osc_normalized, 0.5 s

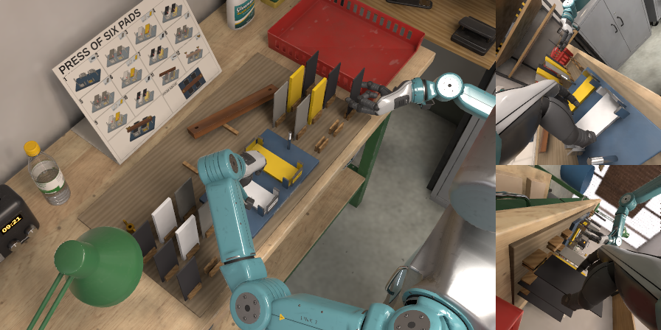R 486 -328 1009, 98 2 -21, -2 100 0, 34, tips 16 13 124, 15 79 125, 6 44 68. L 550 46 980, 11 -1 -99, 0 100 -1, 39, tips 15 -9 125, 15 -84 126, 6 -43 74. Base. Camera 114 597 2107, 35 -43 -83, -79 -62 0

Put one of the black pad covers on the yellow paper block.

[-0.027, 0.261, 0.139, 0.008, 0.537, 0.000, 0.61, 0.000, 0.000, 0.000, 0.000, 0.000, 0.000, 0.000, 0.000, 0.000, -0.276, 0.455, 0.270, 0.017, -0.201, -0.007, 0.17, 0.000, 0.000, 0.000, 0.000, 0.000, 0.000, 0.000, 0.000, 0.000, 0.000, 0.000, 0.000]
